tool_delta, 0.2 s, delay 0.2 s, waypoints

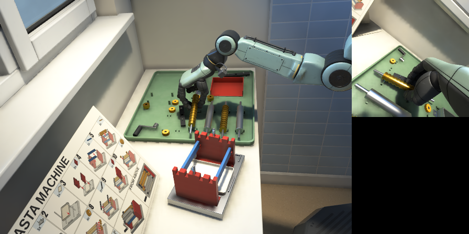R -4 653 964, 0 100 1, -98 -1 18, 19, tips 19 37 149, 30 75 150, 8 75 149, -13 50 68. Base. Camera 720, -7 59 81, 99 11 0

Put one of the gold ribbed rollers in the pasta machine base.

R526501487500500500486t502524492i499487496m500490497r499502499 B499500500
